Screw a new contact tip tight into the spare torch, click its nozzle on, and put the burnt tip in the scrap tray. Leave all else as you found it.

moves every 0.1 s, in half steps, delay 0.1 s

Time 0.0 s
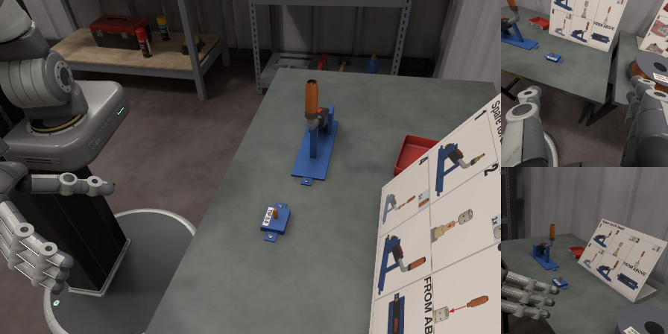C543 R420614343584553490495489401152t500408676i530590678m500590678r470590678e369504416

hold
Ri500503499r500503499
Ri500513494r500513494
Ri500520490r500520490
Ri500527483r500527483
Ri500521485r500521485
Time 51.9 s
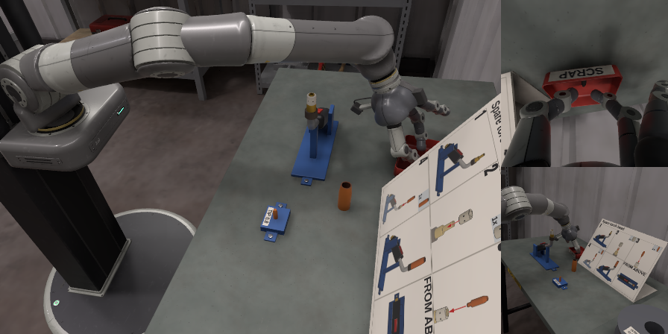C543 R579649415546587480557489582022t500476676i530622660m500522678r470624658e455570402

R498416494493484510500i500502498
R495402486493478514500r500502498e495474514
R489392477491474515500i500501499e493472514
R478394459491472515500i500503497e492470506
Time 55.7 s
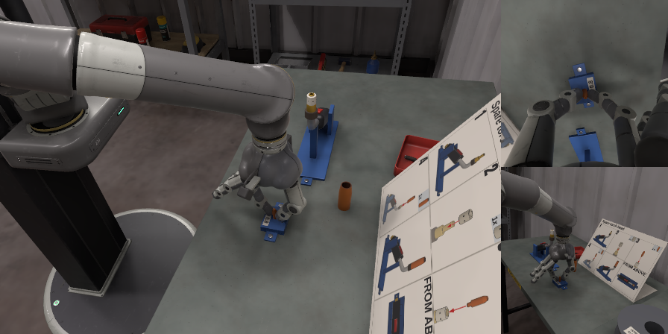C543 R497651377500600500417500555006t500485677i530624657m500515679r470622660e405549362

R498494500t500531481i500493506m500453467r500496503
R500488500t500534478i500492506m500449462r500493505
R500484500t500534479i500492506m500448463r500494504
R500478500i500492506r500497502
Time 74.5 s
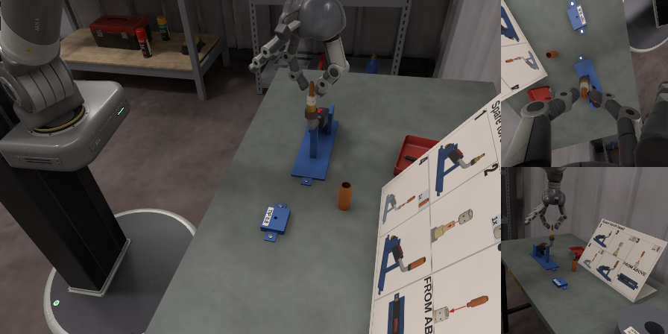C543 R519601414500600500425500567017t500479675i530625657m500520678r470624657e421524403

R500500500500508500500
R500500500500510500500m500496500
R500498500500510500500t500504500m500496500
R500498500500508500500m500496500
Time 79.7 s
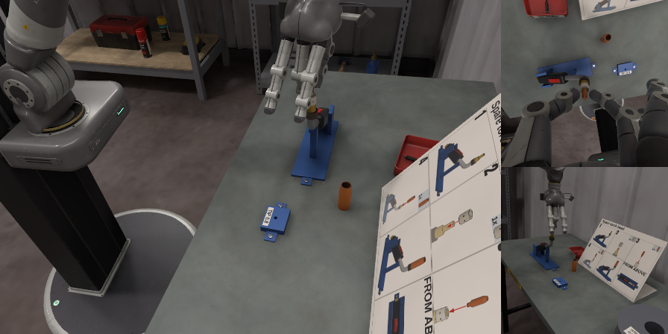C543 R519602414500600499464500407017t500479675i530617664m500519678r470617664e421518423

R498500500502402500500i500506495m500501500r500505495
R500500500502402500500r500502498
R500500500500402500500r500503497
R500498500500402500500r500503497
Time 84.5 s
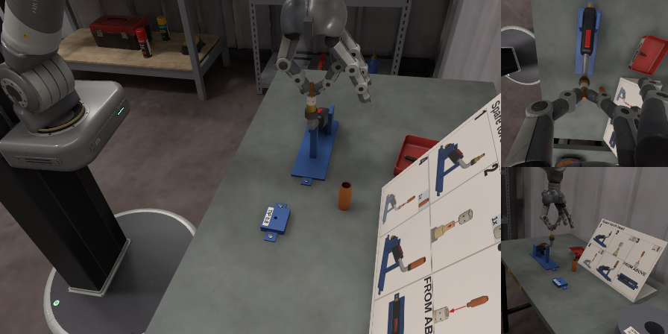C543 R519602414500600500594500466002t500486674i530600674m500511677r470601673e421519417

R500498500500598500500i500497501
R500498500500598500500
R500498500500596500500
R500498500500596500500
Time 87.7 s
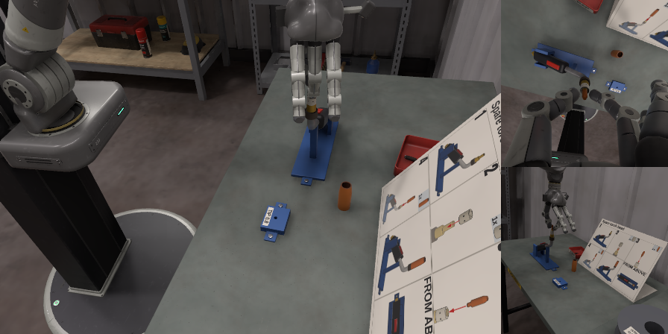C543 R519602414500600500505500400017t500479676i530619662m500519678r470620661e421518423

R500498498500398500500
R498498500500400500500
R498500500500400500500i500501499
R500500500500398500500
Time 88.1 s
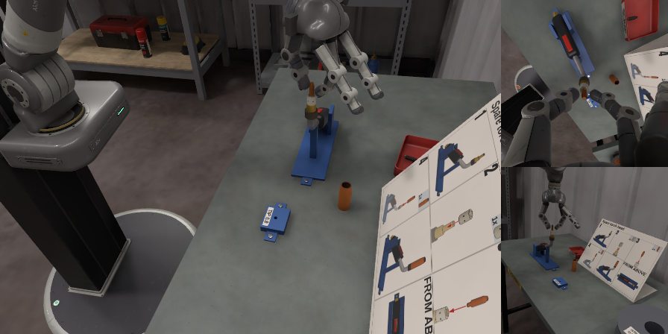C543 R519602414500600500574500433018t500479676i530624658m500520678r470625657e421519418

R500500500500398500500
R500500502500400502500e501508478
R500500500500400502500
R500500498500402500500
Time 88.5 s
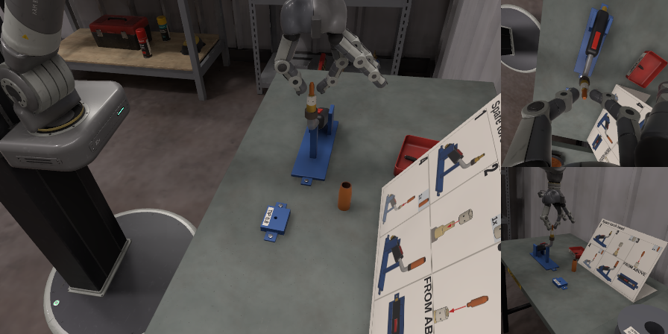C543 R519602415500600500599500516018t500479676i530625657m500520678r470625657e421520413

R500500500500404500500
R500500500500404500500
R500500498500404500500
R500500500500404500500
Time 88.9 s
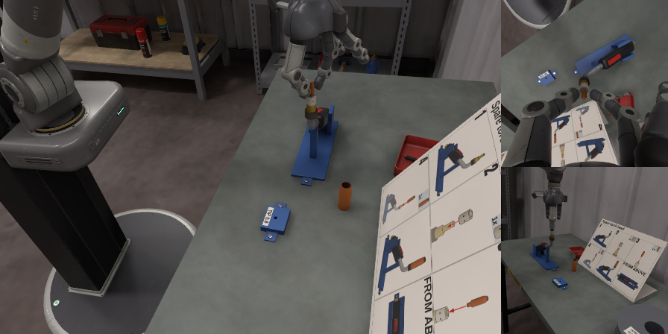C543 R519602414500600500561500580018t500479676i530625657m500520678r470625657e421521410

R500500500500404500500e503508478
R500500500500404502500
R500500498500404500500
R500500502500404500500
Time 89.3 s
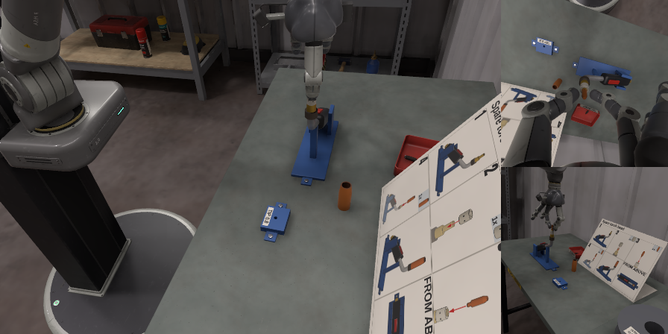C543 R519602414500600500499500600018t500479676i530625657m500520678r470625657e421522407

R500500502500404500500
R500500500500426500500
R500500498500466500500
hold
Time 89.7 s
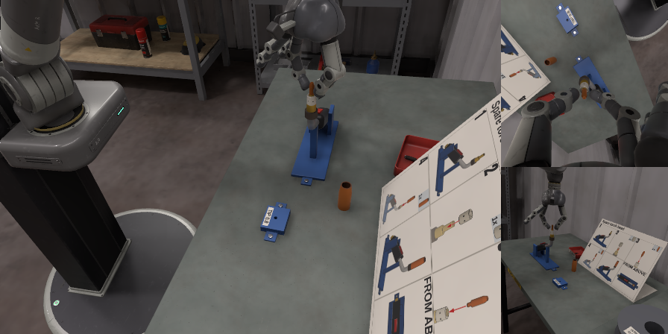C543 R519602414500600500436500577018t500479676i530625657m500520678r470625657e421524404

hold
hold
R498500500500506500500t500505500m500495500
R500500500500508500500
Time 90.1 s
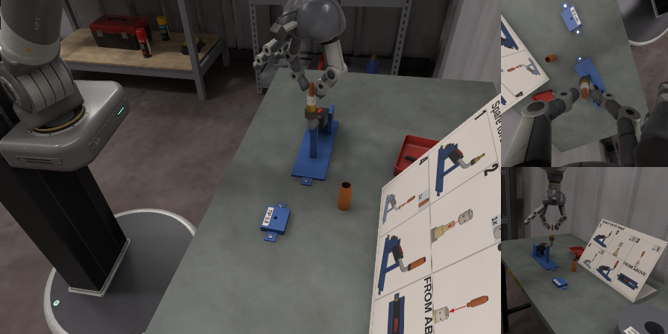C543 R519602414500600500434500575018t500479676i530625657m500519678r470625657e421524404

R500498500500508500500t500505500m500495500
R500500500500510500500t500505500m500495500
R500500500500510500500t500505500m500495500
R500500500500516500500t500506498i500499501m500491497r500499501
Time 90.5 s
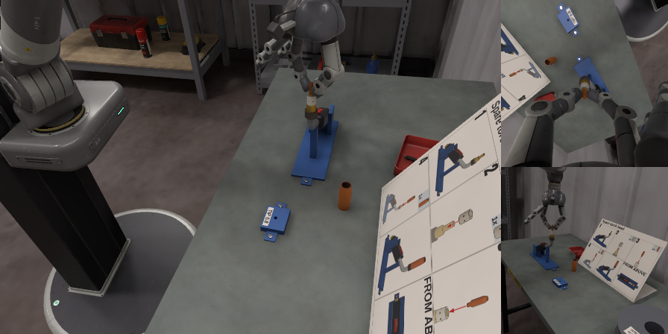C543 R519602414500600500440500580007t500484676i530625657m500514678r470625657e421523404

R500500500500548500500t500519490i500494505m500471484r500495504e500500502
R500500500500582500500t500531481i500493506m500454468r500493506
R500500500500596500500t500534479i500492506m500450463r500492506
R500498500500598500500t500534479i500492506m500450463r500492506
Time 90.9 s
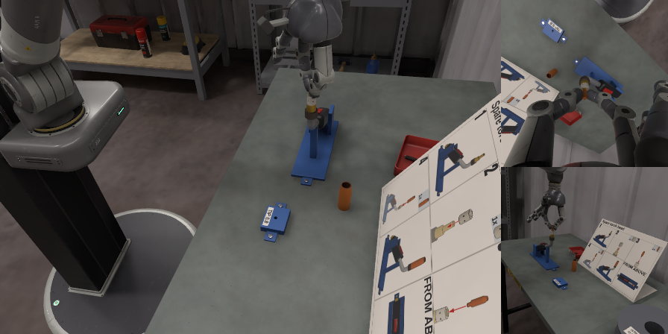C543 R519602414500600500481500598003t500487675i530619662m500512677r470619661e421523405

R500498502500598500500i500492506r500492506
R500498502500598500500i500492505r500492505
R500498502498598500500i500492505r500492505
R500498502498598500500i500492505r500492505e499494514
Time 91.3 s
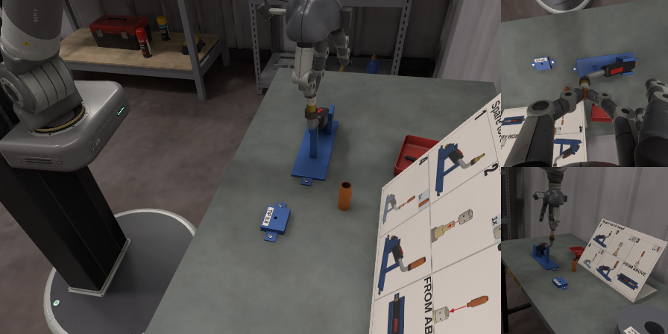C543 R519602414500600500555500584002t500487675i530609669m500512677r470609669e421521409

R500498502500598500500i500492505r500492505
R500498500500598500500i500492505r500492505
R500498502500600500500
R500498502500600500500
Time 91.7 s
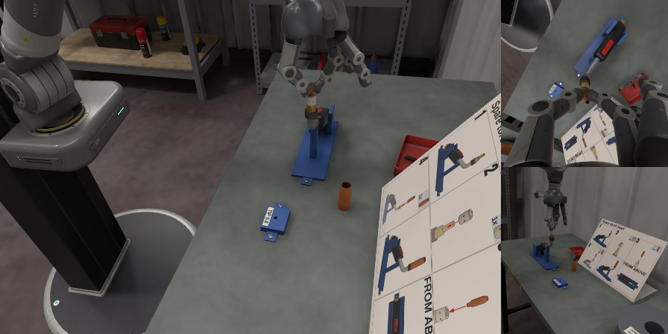C543 R519602414500600500597500522002t500487675i530600674m500512677r470600674e421520413

R500498500500598500500
R502498500500598500500
R502498500500598500500
R502498500500598500500e501498512
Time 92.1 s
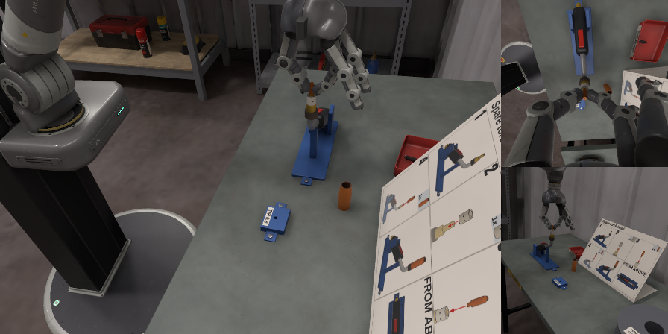C543 R519602414500600500580500440002t500487675i530598675m500512677r470598675e421519418

R502498500498600500500
R502498500500598500500
R500498500500598500500
R500498500500600500500
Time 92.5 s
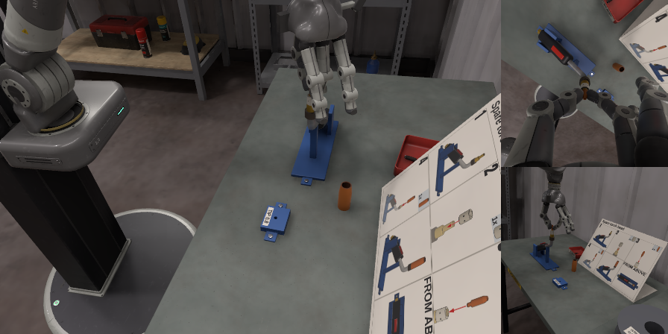C543 R519602414500600500525500403002t500487675i530598675m500512677r470598675e421518421

R500498500500600500500
R500498498500598500500
R502498498500594500500e504502508
R504498498500562500500
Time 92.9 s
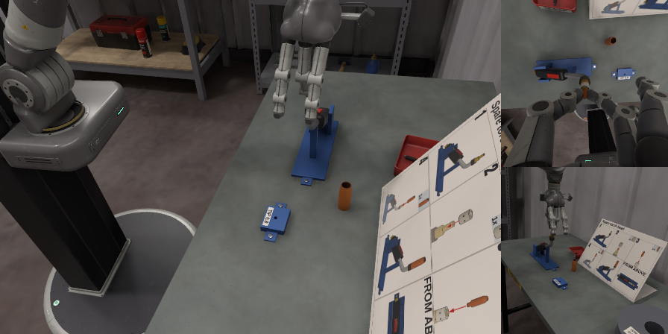C543 R518602415500600500451500413002t500487675i530598675m500512677r470598675e421518425

hold
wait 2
Rt500519491m500469484
Rt500502499m500496499
R504496494t500499500m500501500
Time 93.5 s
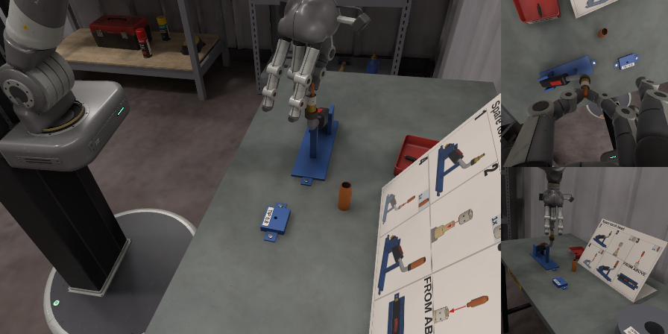C543 R518602415499600500436500423003t500487675i530598675m500513678r470598675e422518425

Rt500498500m500502500
Rt500497499m500502499
Rt500493499i500506497m500505499r500506497
R500500498500500500500t500482500i500515491m500516500r500515491
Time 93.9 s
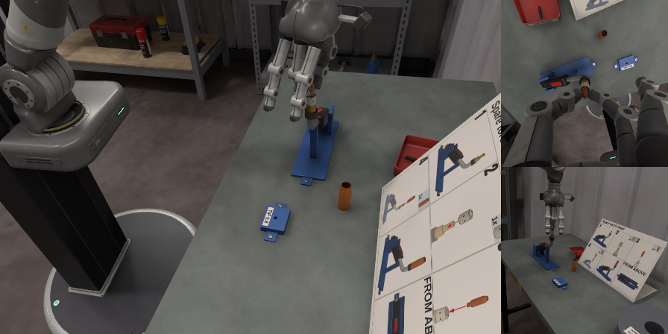C543 R519602415500600500436500423009t500484675i530598675m500516677r470598675e422518425

Rt500481501i500519487m500517501r500519487
Rt500486501i500517488m500512501r500516488
Ri500512490r500512491
Rt500498500i500507494r500508494
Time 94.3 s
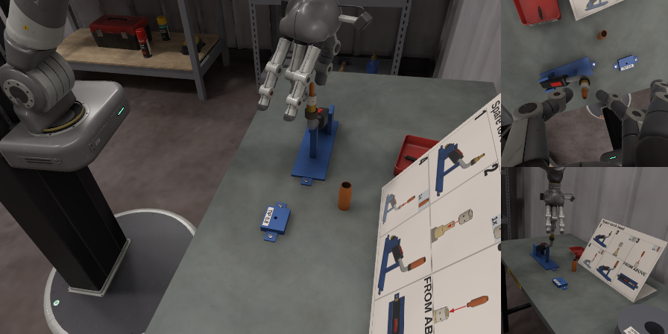C543 R519602414500600500436500423043t500466676i530621660m500532678r470620661e422518425

Ri500503497r500505496
R500494500i500503497
R500482500i500503497
R502474496
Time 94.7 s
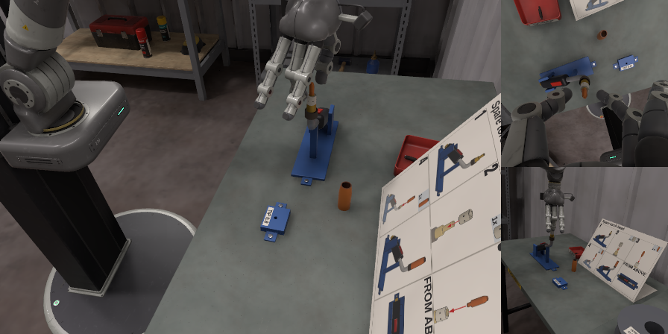C543 R519601414500600500436500423044t500465675i530619662m500533678r470624658e422518425

R505474488498496496500i500503497
R514490471496492492500i500507494
R523518447495486486500
R530542434493480482500i500508493
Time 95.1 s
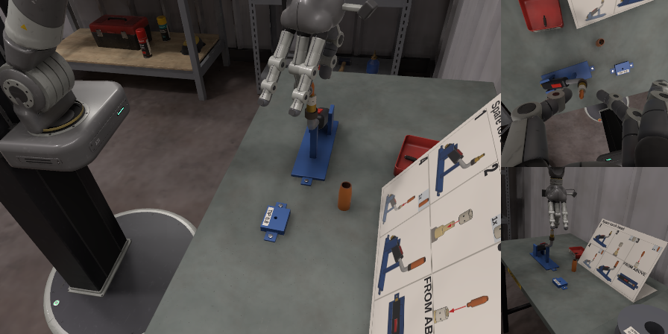C543 R521597410505600498440501420044t500465675i530620661m500533678r470624657e421518425

R528552434489476477500i500503497
R526558441488474473500
R521560449488476473500
R519564453485476475500
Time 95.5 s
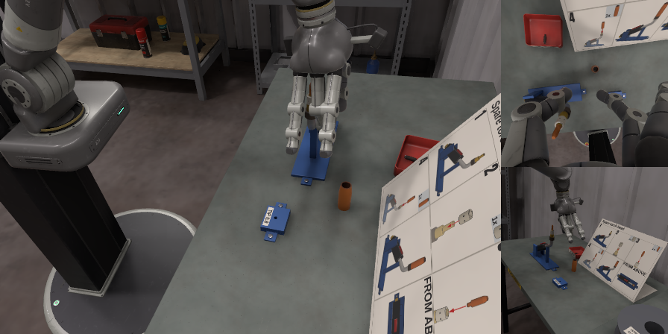C543 R528609396522597493456503410044t500465675i530625657m500533678r470624657e419517420

R518572459483476475500
R514580467483478475500
R510582475483480477500
R505572482487484483500
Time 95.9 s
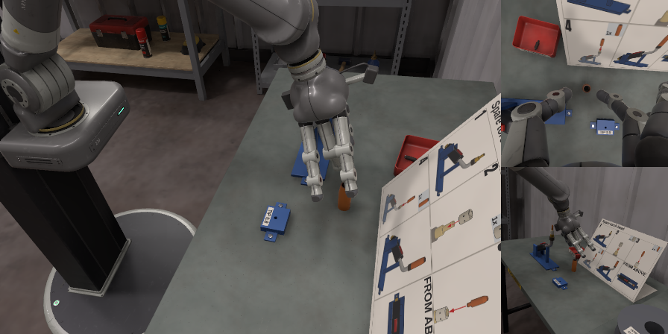C543 R532626387540591487473498404044t500465675i530625657m500533678r470624657e418518416

R500552492493490490500
R500530498494496492500
hold
hold
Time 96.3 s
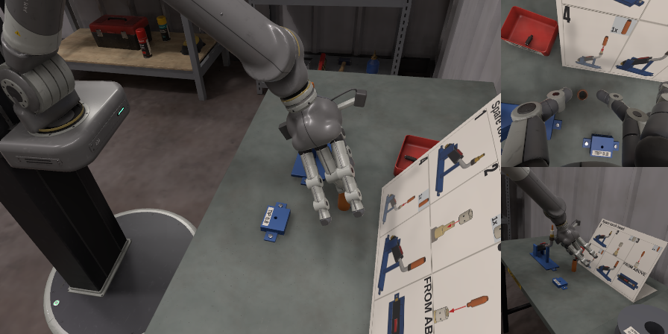C543 R533636385548587485479494402044t500465675i530625657m500533678r470624657e421520415

hold
R498518500t500502500m500498500e507506490
R498536500t500504499i500498501m500493498r500499500
R500546500t500502500i500500501m500498500r500500499
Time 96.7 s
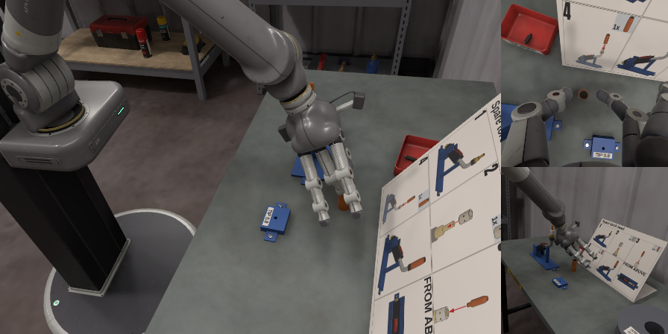C543 R532638385547587485479494402043t500466675i530625657m500532678r470624657e421520414

R500544502t500505499i500498502m500492498r500499501
R500538502t500500501i500501499m500502501r500502499
R500530498500500500500
R498518500
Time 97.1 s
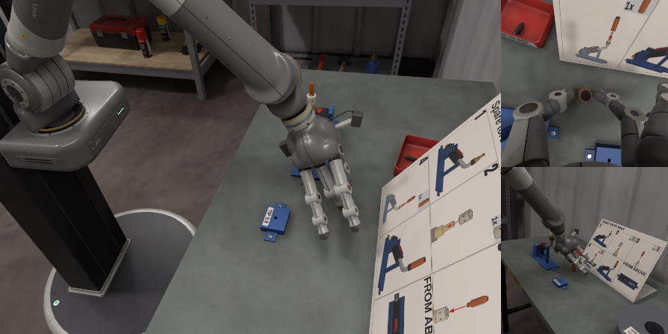C543 R532648385547587485479494402037t500468676i530624658m500529678r470625657e426524413

hold
Ri500501500
hold
hold
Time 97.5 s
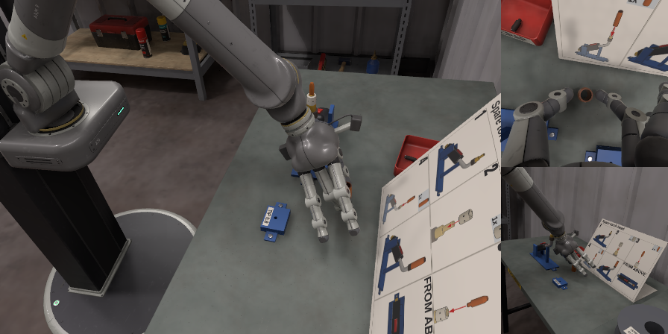C543 R532649385548587485479494402039t500467676i530625656m500530678r470624658e427524413

Rt500509500m500491500
R500498498t500504499i500499501m500494499
Rt500516495i500497503m500476492r500498502
Rt500505500i500499500m500495500r500501499
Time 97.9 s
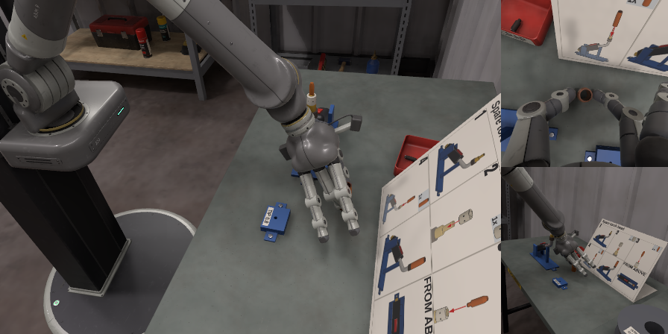C543 R532649385547587485479494402028t500473676i530625657m500524677r470624658e427524413

Rt500499500i500501499m500502501
Rt500513496i500498501m500481493r500499500
Rt500526488i500492506m500460478r500496504
R500498500t500533483i500493506m500452469r500493506
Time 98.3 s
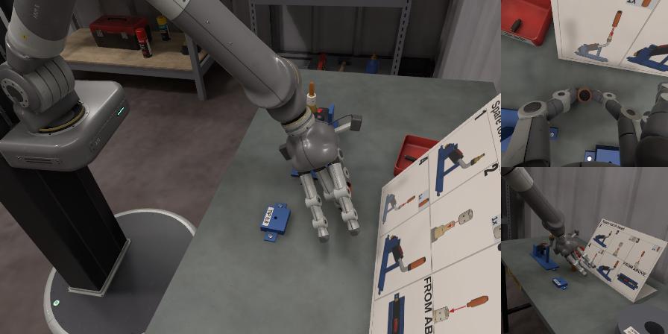C543 R532649385547587485479494402020t500476675i530622659m500519677r470621661e427524413

R500488500t500531485i500492506m500455472r500493506
R500474500t500532485i500492506r500492506
R500448500500498500500t500531486i500492505m500455473r500493505
R498426500t500530486i500492505r500495504
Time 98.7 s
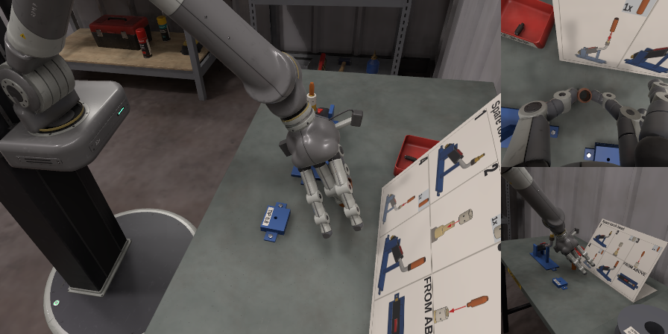C543 R532645385547587485480494402018t500477674i530612667m500519676r470612667e425523413

R498406502500496500500i500492505r500496503
R498396506500494500500i500492505m500456474r500498501
R494392508500494500500i500492505
R491394511500494502500i500492504
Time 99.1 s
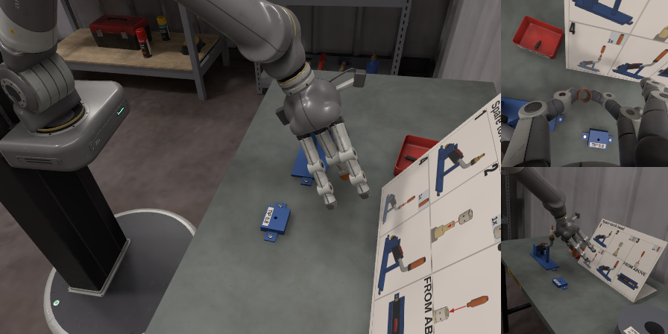C543 R532624386548586486483494402018t500477674i530602673m500519676r470607671e416516414

R489394517502494502500t500529487r500497502
R485396523502494500500r500495503
R478398529500494500500
R472406540500492500500i500498501r500499501
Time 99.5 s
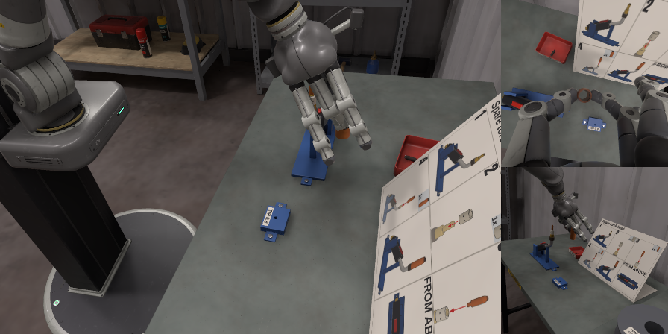C543 R529600390549587489487494401018t500477674i530596676m500519676r470604673e405510419

R465416552500492500500m500457475r500499500
R456430561500494502500r500500499
R450456573502494502500r500501499
R447480577r500497501
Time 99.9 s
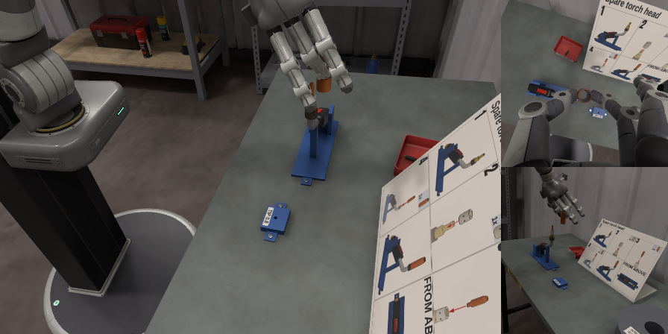C543 R518583405549587492493494400018t500477674i530594677m500519676r470603673e389504429

R456502561500496500500r500495503
R469516544
R485520523r500496502
R496516508r500499500
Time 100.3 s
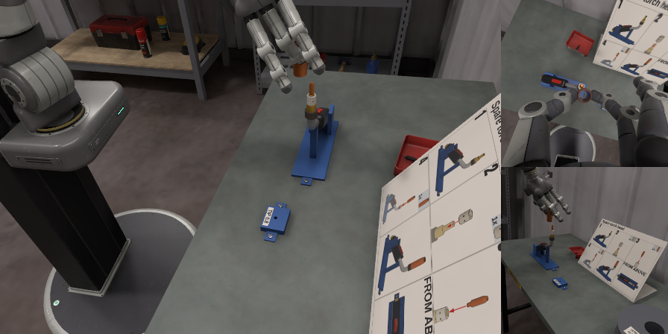C543 R511585415550586492495494400018t500477674i530594677m500519676r470598675e382503434

R500508502
R500502500t500528487r500499500
Rr500497501
hold
hold
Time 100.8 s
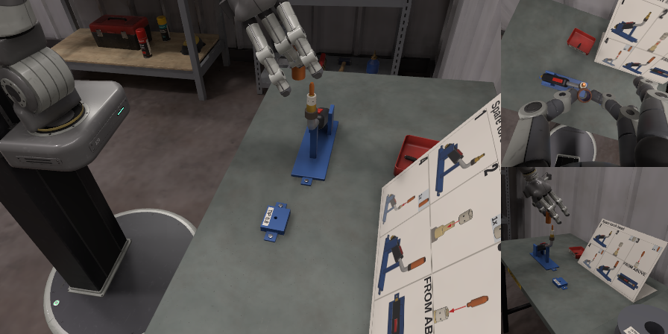C543 R511586415549587492495494400018t500477674i530594677m500519676r470595676e382503434

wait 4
R510502499
R522504495
R528510496
R526516496
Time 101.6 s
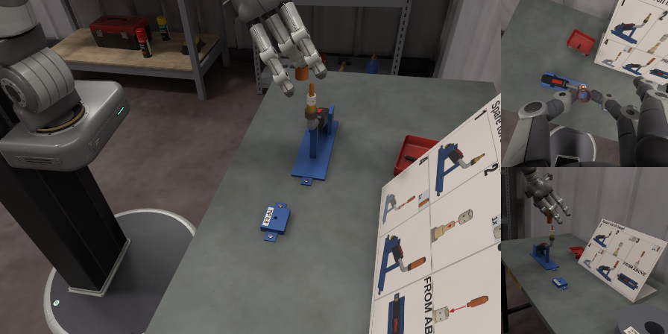C543 R515587415549587492495494400018t500477674i530594677m500519676r470595676e386503432

R516520497500500500500
R506524498
R500522500
R500518500
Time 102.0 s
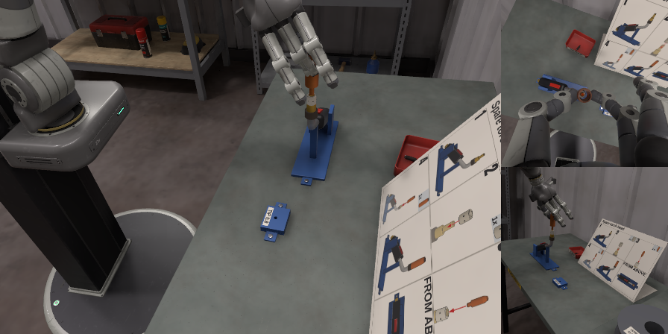C543 R518592414549587493495494400018t500477674i530594677m500519676r470595676e390504430

R500514500
R500510500
hold
hold
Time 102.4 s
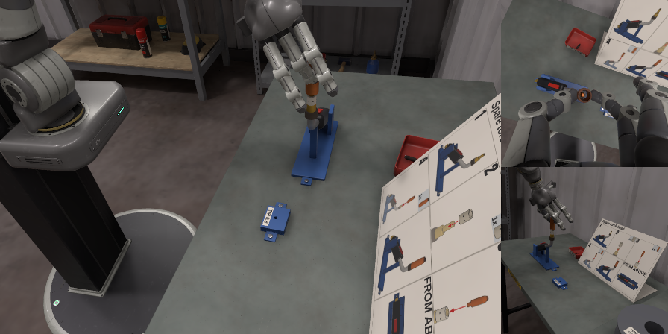C543 R518594414549587493495494400018t500477674i530594677m500519676r470595676e390504430

hold
R498502502
hold
R500504502
R500508500
